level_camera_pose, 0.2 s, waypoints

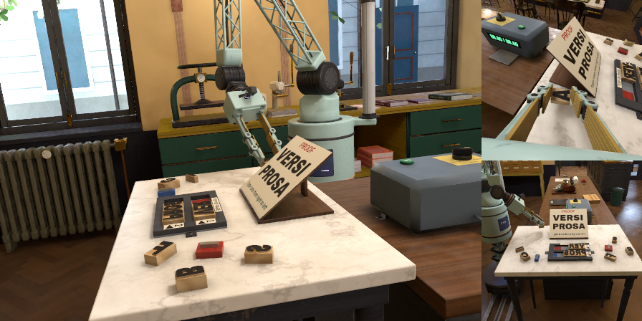R 65 265 1215, 31 70 -65, -91 2 -42, 50. Base. Camera 356, -2 23 97, 100 8 0
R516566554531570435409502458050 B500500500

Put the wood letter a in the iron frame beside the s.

R506560547530569434408503462045
